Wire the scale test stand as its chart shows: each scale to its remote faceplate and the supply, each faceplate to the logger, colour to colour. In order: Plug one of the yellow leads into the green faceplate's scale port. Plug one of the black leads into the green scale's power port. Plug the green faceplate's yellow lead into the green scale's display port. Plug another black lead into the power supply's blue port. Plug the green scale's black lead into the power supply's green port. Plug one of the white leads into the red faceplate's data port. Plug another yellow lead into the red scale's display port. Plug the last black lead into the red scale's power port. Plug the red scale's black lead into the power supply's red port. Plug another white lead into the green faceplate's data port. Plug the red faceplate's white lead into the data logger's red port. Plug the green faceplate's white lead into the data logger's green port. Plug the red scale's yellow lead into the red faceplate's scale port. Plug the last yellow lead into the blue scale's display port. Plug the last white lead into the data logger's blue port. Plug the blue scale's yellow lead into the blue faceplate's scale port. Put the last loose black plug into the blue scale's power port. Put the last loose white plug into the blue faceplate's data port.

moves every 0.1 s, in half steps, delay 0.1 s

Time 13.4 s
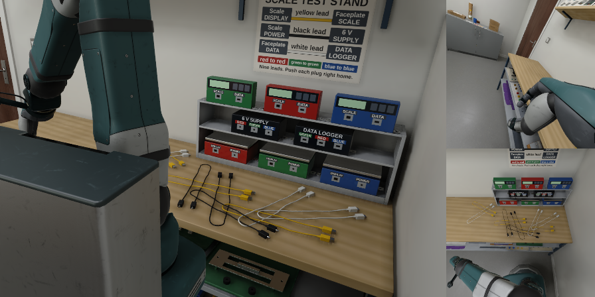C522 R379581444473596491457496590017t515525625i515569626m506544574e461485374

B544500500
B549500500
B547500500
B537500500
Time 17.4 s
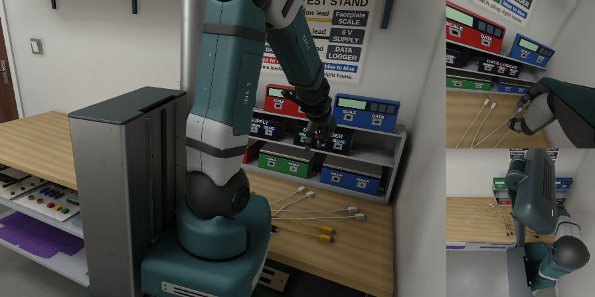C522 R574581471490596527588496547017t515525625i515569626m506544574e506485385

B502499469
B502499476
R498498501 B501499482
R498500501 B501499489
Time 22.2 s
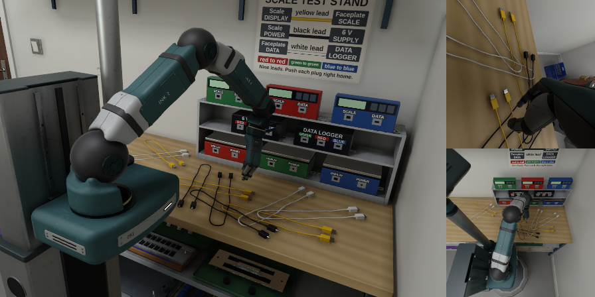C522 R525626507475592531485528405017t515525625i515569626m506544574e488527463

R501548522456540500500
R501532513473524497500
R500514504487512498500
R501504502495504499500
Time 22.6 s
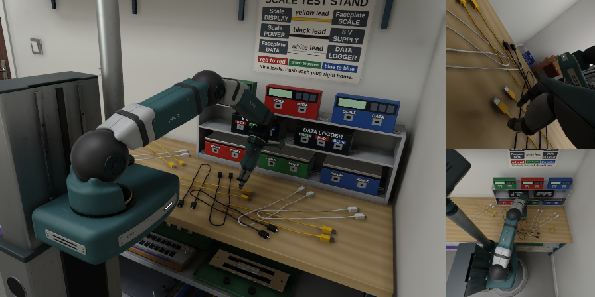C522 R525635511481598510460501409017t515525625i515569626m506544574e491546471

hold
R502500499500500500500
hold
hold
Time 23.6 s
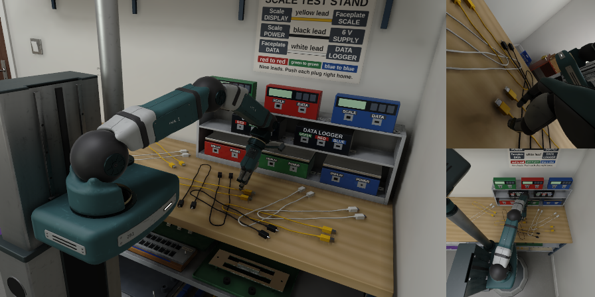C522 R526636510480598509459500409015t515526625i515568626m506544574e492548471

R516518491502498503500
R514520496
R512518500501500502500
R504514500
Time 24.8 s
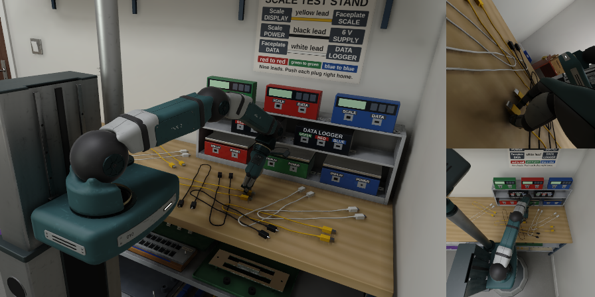C522 R529641509478597509459499409005t515533625i515563627m506544574e494554471

Rt500501499i501495498
Rt500505498i501491497m500500499
Rt501509497i502487496m500500497
Rt501511497i502487496
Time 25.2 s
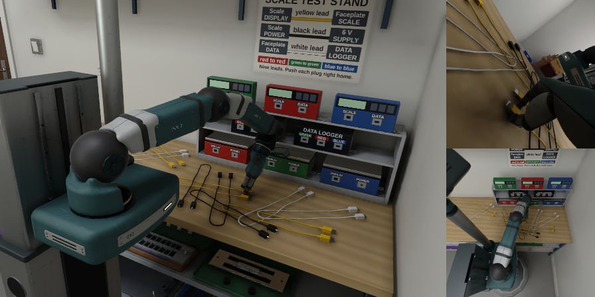C522 R529641509478597509459499409004t515534624i515561626m506544573e494554471

Rm500500497
Ri502487496m500500497
Rm500500497
Rm500500497
hold
R502502499505498497500t501508498i502489497m500500497
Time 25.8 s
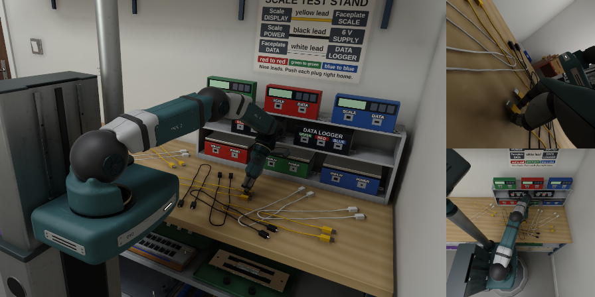C522 R529641509478597510459499409003t516534624i515560626m506544568e494554471

R500498500513494495500t500507498i501490497m500500497
R500492500526486492500t500506498i501492497m500500497
R499484503536478486500t500505498i501493498
R498480501545472481500t500504499i501495499m500500501
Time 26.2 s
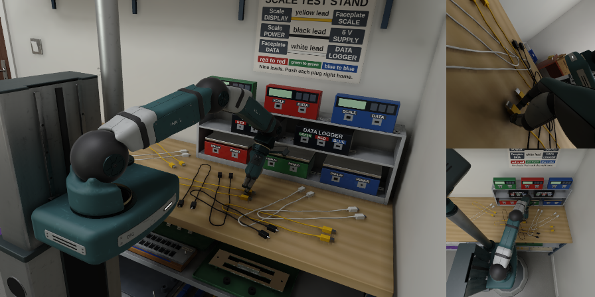C522 R529640509481596521466514407004t515533625i516560626m506544565e492539467

R497480499549466476500
R498484501548462472500m500500502
R498488504546462468500
R498492504543462466500m500500501
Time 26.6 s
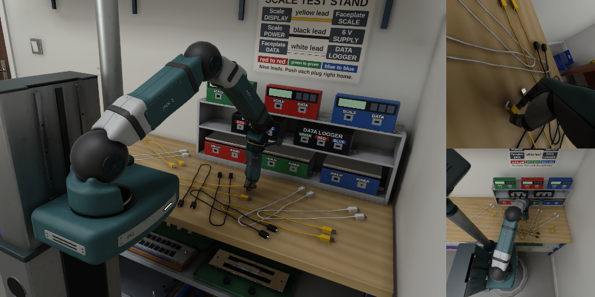C522 R530636511489586550497550414004t515533625i516560626m507544566e485518458

R500494504539462464500
R500498504537462460500
R500504504533462458500
R501508506531462454500
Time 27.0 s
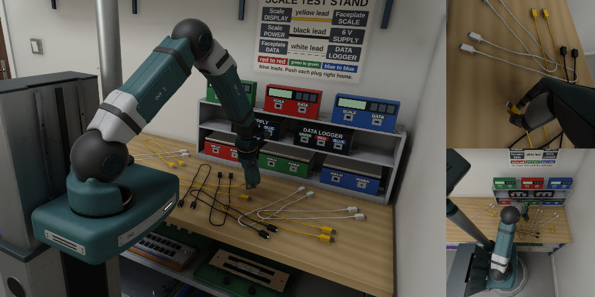C522 R529635513493571570537567436004t515533625i516560626m507544567e480510453

R503510505529464451500
R503512505525466448500
R501516506524468447500
R501520506523472445500
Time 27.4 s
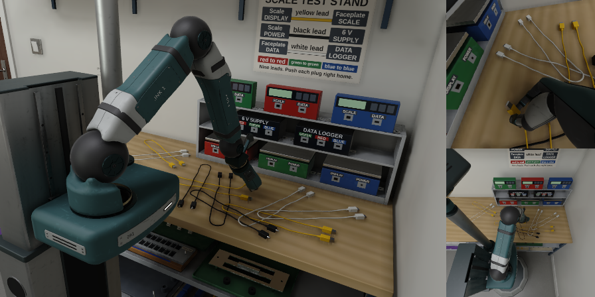C522 R530636515496558582575556464004t515533625i516560626m507544567e482513454

R501522509520474442500
R501524509517476442500
R500526507515480443500
R499522505514486453500
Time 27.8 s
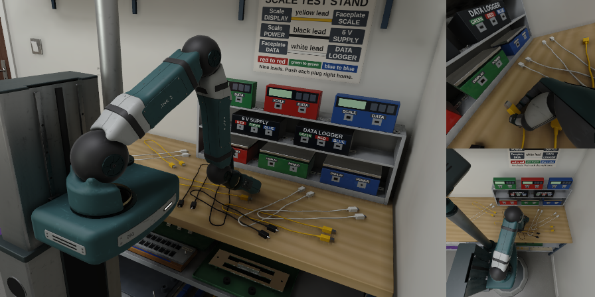C522 R530640517502547588597521487005t517532625i516560626m507544567e489527462

R498514504510492466500m500500501
R499508503507496480500
hold
R501506502502500499500
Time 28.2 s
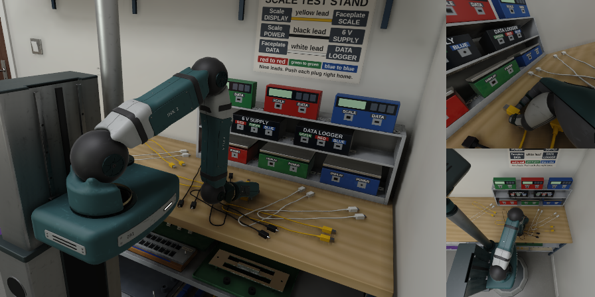C522 R529642517506541591600500493005t517532625i516560626m507544568e492535465

hold
hold
hold
R503494501t500509497i500494498
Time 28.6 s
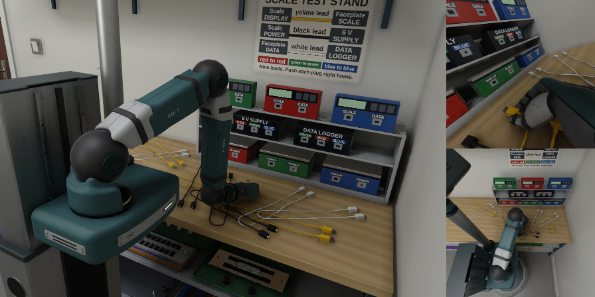C522 R530642517507541591600500493005t516532625i516560626m507544568e492536465

R502484499t500513496i501490497m500500499
R506470494t501515495i502487495m500500498
R512458489497502499500t501509497i502491497m500500497
R526448478493506500500t501507498i501492498
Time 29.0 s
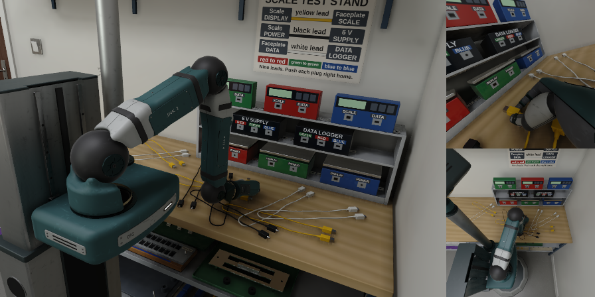C522 R531638517507541591600500492003t516534624i515560626m507544567e491530462

R538440466488508500500
R545426462487508501500
R546416460487508501500
R544410461487508501500t501509498i502491497m500501499
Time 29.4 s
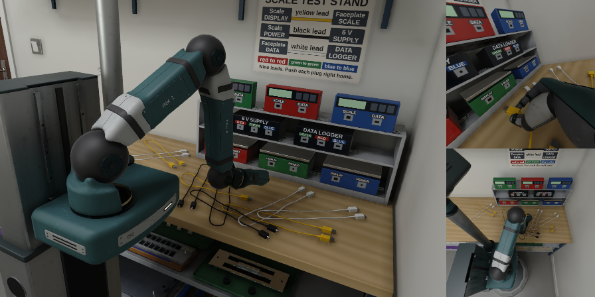C522 R539623509512549587599499487004t516534624i515560626m507544565e487513450

R544412461487508501500t501508498
R548426459487508501500t501510497i502490496
R548448459489508502500t501508498i501493498
R541472467494508501500
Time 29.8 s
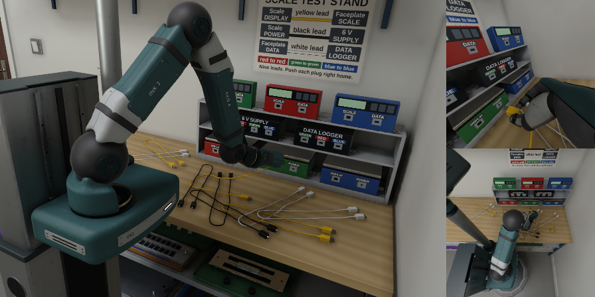C522 R549606501517557581598498481004t516533624i516560626m507545564e479501437

R528488477496506500500
R515496487
hold
R501500497
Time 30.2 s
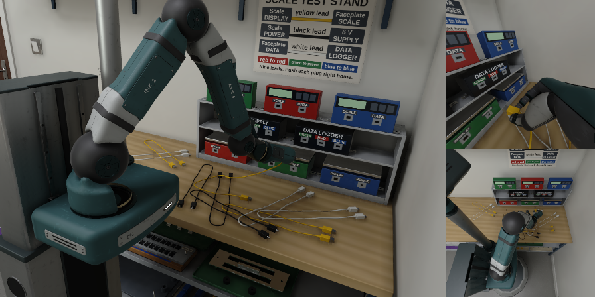C522 R554604496519559578597498478004t516534624i516561626m507545564e479500435

hold
hold
hold
B496500500
B489500500
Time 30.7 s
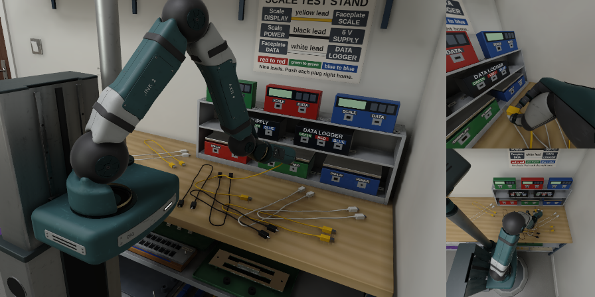C522 R554604496519559578597498477004t516534624i516561626m507545564e479500436

B481500501
B474500501
B468500501
B461500501
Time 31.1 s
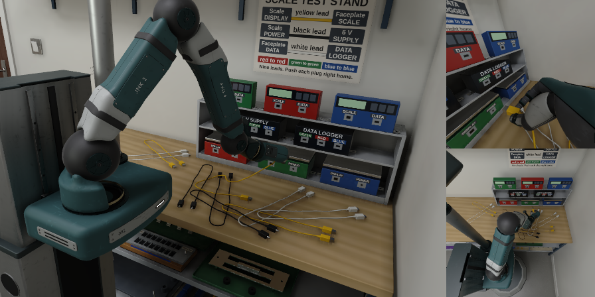C522 R546604500519559579597498477004t516534624i516561626m507545564e469500440

B455500501
B449500500
B445500500
B440500500
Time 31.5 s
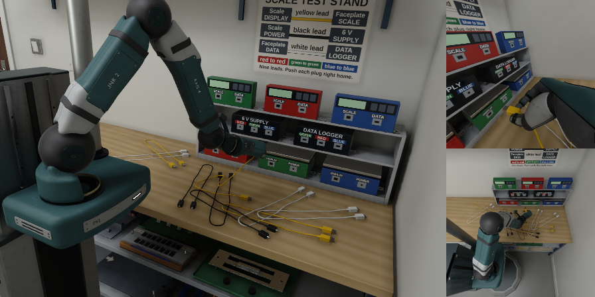C522 R527604509519559579597498478004t516534624i516561626m507545564e450500450

B436500501
B433500501
B431500501
B429500500
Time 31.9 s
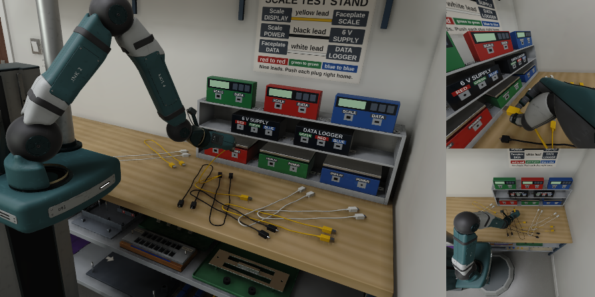C522 R502604522519559579597498478004t516534624i516561626m507545564e424500463

B428500500
B428500500
B429500501
B431500501
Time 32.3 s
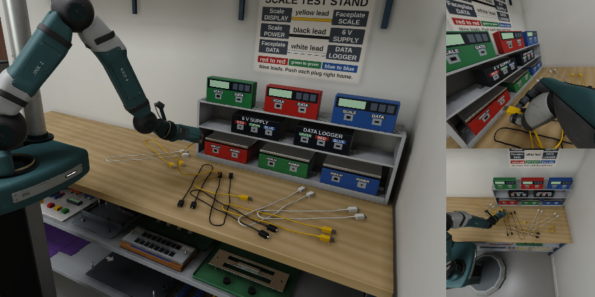C522 R473604536519559579597498478004t516534624i516561626m507545564e395500477

B433500500
B436500500
B439500500
B443500500
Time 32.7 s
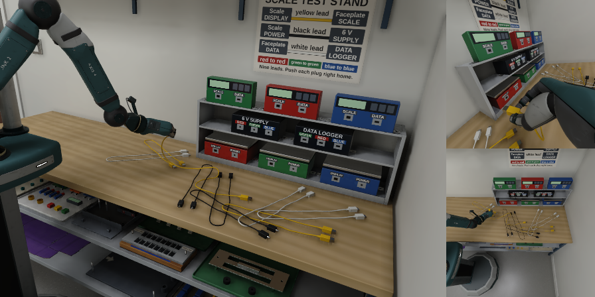C522 R447604549519559579598498478004t516534624i516561626m507545564e370500489

B448500500
B454500501
B460500501
B467500500
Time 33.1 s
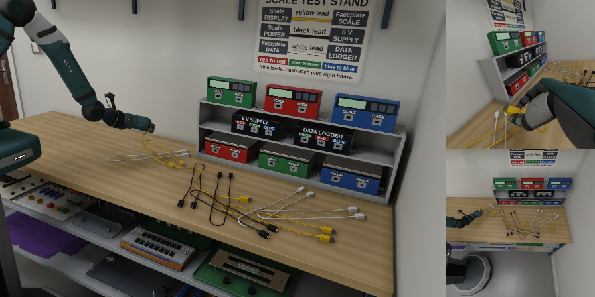C522 R427604559519559579598498478004t516534624i516561626m507545564e351500498

B473500500
B480500500
B488500500
B495500500
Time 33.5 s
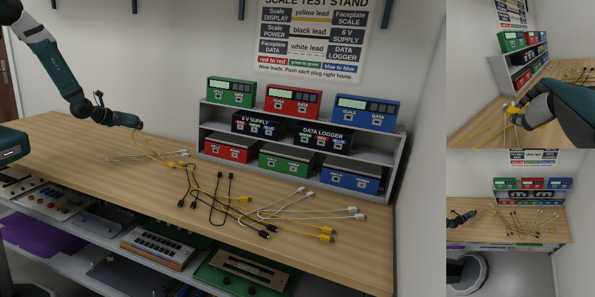C522 R418604563519559579598498478004t516534624i516561626m507545564e343500502

hold
hold
hold
R512492497500502500500
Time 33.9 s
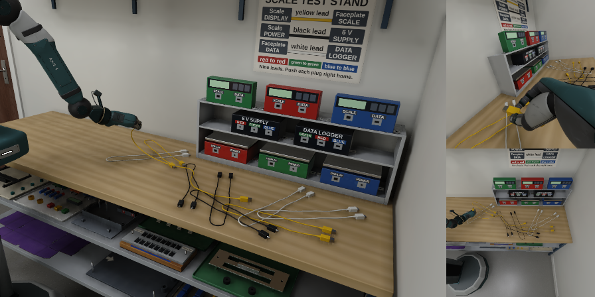C522 R417604564519559579598498478004t516534624i516561626m507545564e343500502

R530484496498504501500
R554472494498506501500
R575460489496508500500
R587450487496508500500t502507498
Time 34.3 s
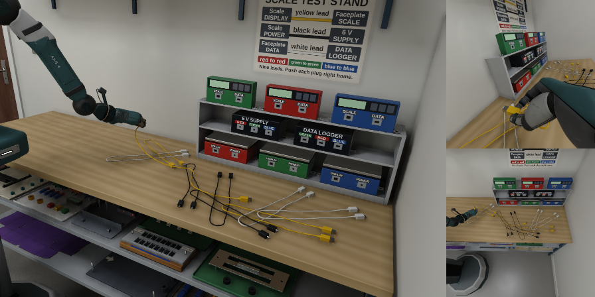C522 R426600563521560577597498475004t516534624i516561626m507545564e344499500

R594444487497510502500t502508498i500491497
R598444485497510502500t502509497i501490497
R598442485497508502500t502511496i502488496m500500499
R597442483497508502500t502513496i502487496
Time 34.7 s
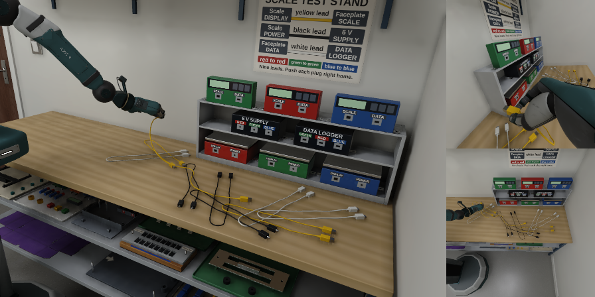C522 R447588560525562574595499469004t517534624i515560626m507545564e347501498

R596444482496508500500t501514496i502486495
R597444483496506500500t501515495i502484494
R597446483497506502500
R596456486497506502500
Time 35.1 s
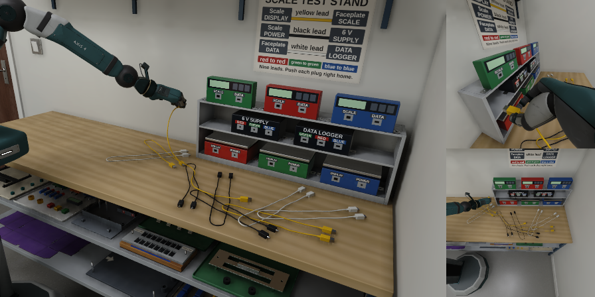C522 R467576558528565570593499464003t517534624i515560626m507545563e354506497

R592468488497506502500i502485495
R580484498
R561494509
R542498520499500498500
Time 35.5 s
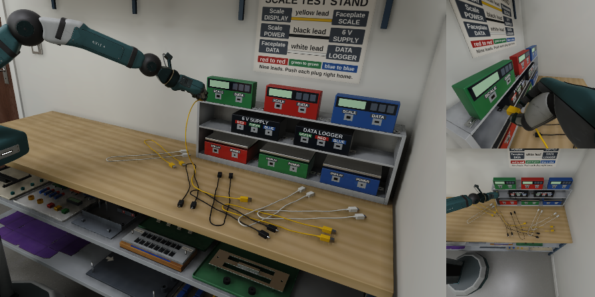C522 R486570557529567568592500461003t517535624i515560626m507545563e364517499

R526500524499498498500
R515500521t501510497i502489496m500500499
R508498514502498499500t500506498i501492498
R502500508m500500501
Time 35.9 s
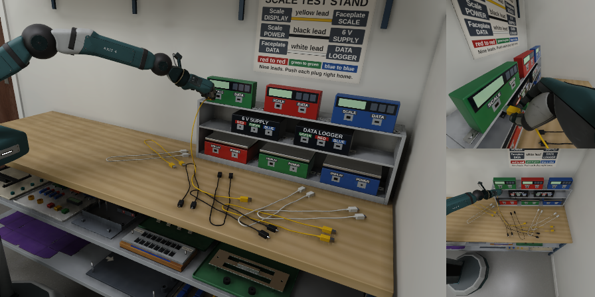C522 R491570562528568568593500462003t517535624i515560626m507545563e368523502

hold
hold
R500498500
hold
R500500500500500500500
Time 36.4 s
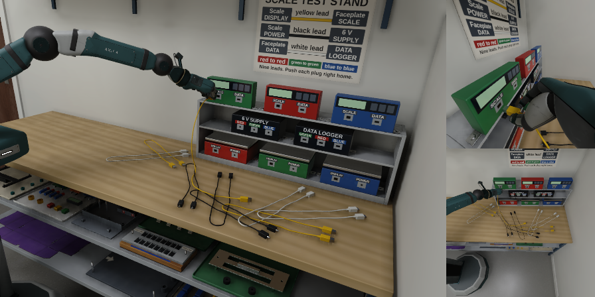C522 R491570562528567568593500462004t517534624i515560626m507545564e368523502

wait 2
R505500504501500497500
R509502508502500496500
R510506510504500495500
R510506510
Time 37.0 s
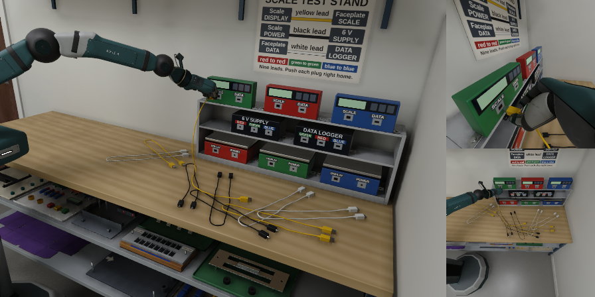C522 R493571564529566569593498462004t517534624i515560626m507545564e369525503

R507500508502500496500
R503500505
R503500505
R503500505
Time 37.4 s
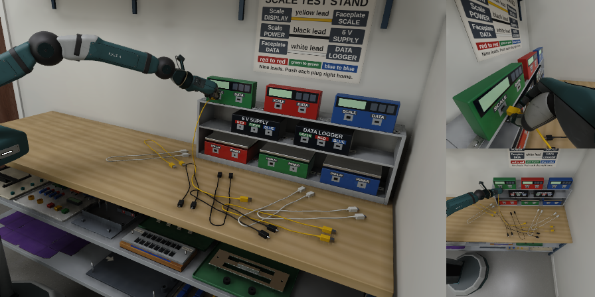C522 R494571566530564570593497463004t517534624i515560626m507545564e370527504

R503498505
R501498506500500500500
hold
R502500503
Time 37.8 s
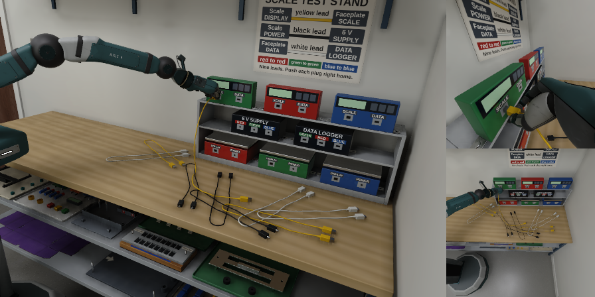C522 R495571567530564570593497463004t516534624i515560626m507545564e371528504

hold
Rt500508498i502491497
Rt500509498i502489497
Rt501511497i502488496m500500499
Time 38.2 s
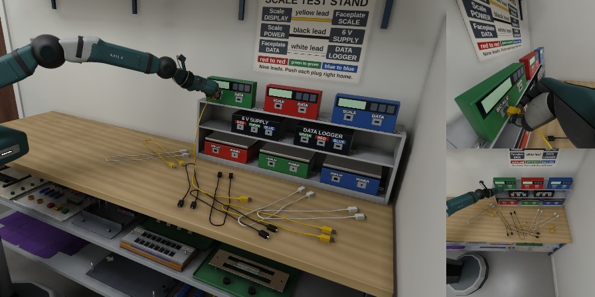C522 R495571567530564570593497463004t516534624i516560626m507545564e371529504

R499500503t501515496i502485495
R499500503508504498500t502523491i504477490m499500500
R498502504518508494500t503528488i505471487
R499504505522508494500
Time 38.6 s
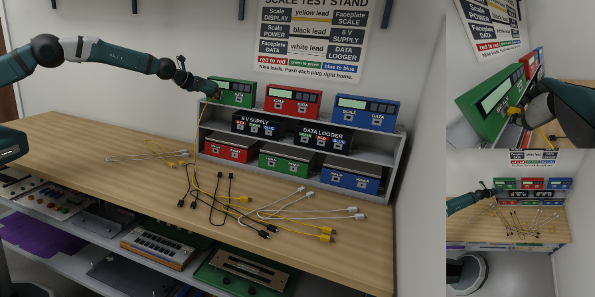C522 R495571567533559573592498460003t515535624i516560626m506545563e370527504

R499502505520508495500t504528488m500500499
R499500505512504497500t504527488i505470486
R500498507
R499498510502500499500
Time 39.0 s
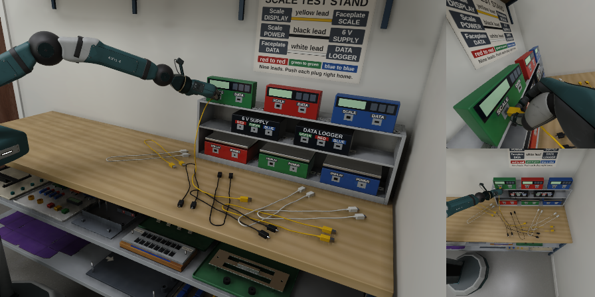C522 R495571568537552577590500457002t515536624i515560626m506545563e370527504

R501498513
R503498517
R503500517500498500500
R502500520
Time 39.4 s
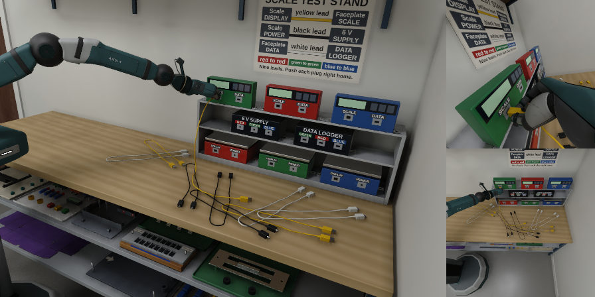C522 R495571569537551578590501457002t514536624i515560626m506545563e370528505

R503500521
R501500518501498497500
R500502516
hold
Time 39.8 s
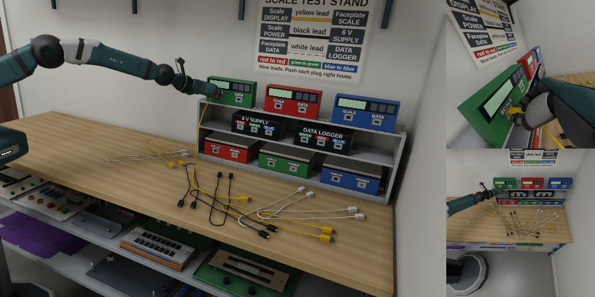C522 R496571569537551578591500458002t514536624i515560626m506545563e371529505

hold
R502500511t503514496i503484495
R502500508500500500500t500499500i500499500
R502500508t500498500i500502500
R502500508t500496500i499504500
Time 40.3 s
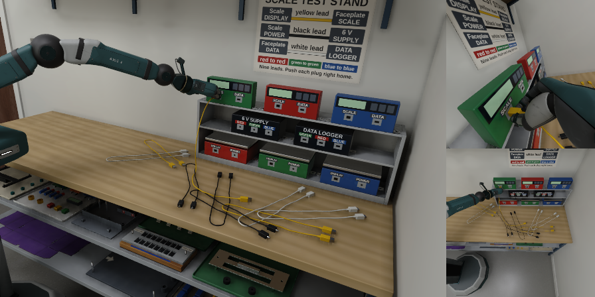C522 R496570570536551578591500458005t514534624i515563627m506545563e371529505

R501500502t501491500i500508499m500500502
Rt501498500i500500499
R495496491t501493500i500505499m500499507
R490496483500502500500m500499504
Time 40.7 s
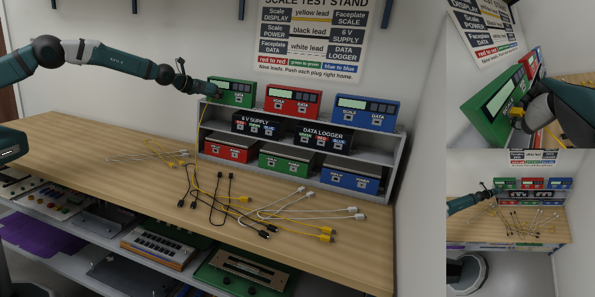C522 R496570570537551578591500458012t515529624i515567626m506544565e370528505

R482492469i500503500m500497505
R477488460500504500500m500498504
R472484456500504500500m500499504
R468484454498504501500
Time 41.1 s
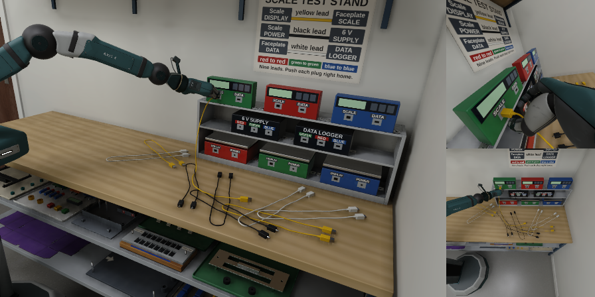C522 R491568562539551577589500455016t515525624i515570626m506542571e366519501

R455490450m500501502
R440500452497502502500
R426522471495498503500m500501502
R415544496491494505500
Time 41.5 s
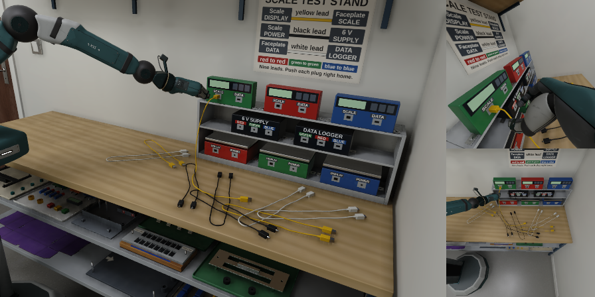C522 R479569552539553575589499454017t515525624i515570626m506543573e357507496

R410558513491490505500
R407562519491488505500
R404564521490486503500
R405564520490486503500
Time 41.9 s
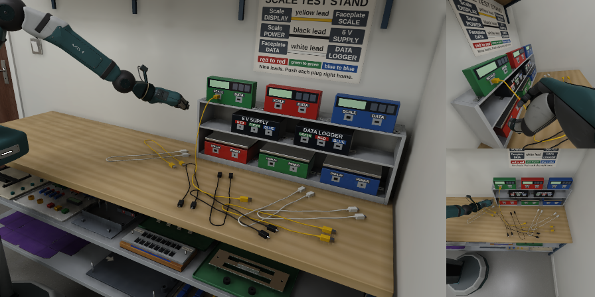C522 R458582555532559574592499461017t515525624i515570626m506543574e349502496

R409558514491488505500
R415548510491490505500
R436534505495492503500
R460522502497494502500
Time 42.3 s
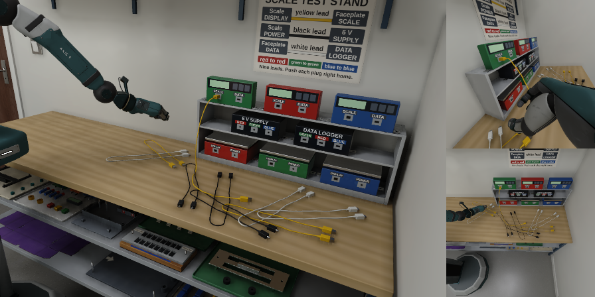C522 R441592556525563573595499468017t515525624i515570626m506543574e345499497

R480512502
hold
hold
hold
hold
